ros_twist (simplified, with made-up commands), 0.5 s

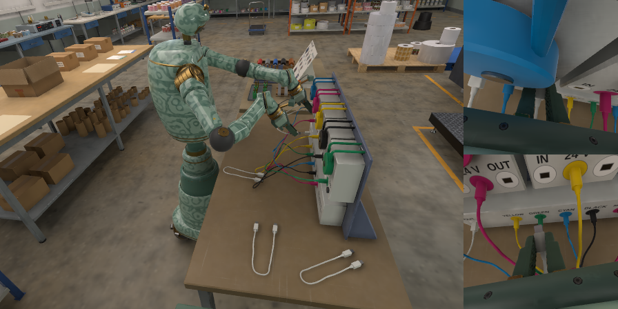R 483 -317 1047, 65 -9 -75, -12 -99 1, 15. L 614 -155 1070, 61 -14 -78, -26 -97 -2, 15. Base. Camera 134 -1315 1674, 5 81 -58, 99 -10 -5

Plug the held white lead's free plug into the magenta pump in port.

right_twist: {linear: {x: -0.018, y: 0.005, z: 0.001}, angular: {x: 0.00, y: 0.00, z: 0.00}}
right_gripper: {position: 0.000}
left_twist: {linear: {x: -0.033, y: 0.006, z: 0.009}, angular: {x: 0.01, y: 0.06, z: 0.01}}
left_gripper: {position: 0.032}
cmd_vel: {linear: {x: 0.002, y: -0.001}, angular: {z: -0.003}}
